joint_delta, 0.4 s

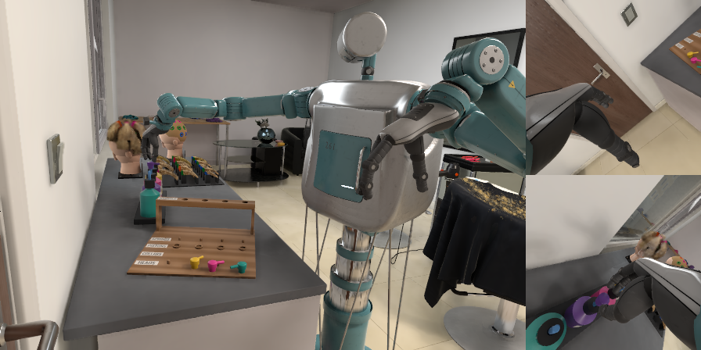R joints 75 64 -67 78 43 -94 94, 513 -567 214, 3 0 -100, 13 -99 0, 34, tips 16 23 124, 24 72 126, 6 71 125. L joints 40 69 -4 117 77 -91 15, 438 381 339, 0 0 -100, -97 26 0, 96, tips 15 12 123, 21 -106 124, 4 -106 125. Torso joints 365. Base. Camera 928 679 476, -58 -78 -24, -81 59 6

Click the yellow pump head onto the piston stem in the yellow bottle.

R520501477523511490512497t500502500i500497500m500498500 L497500501500499502500500 T501 B500500500
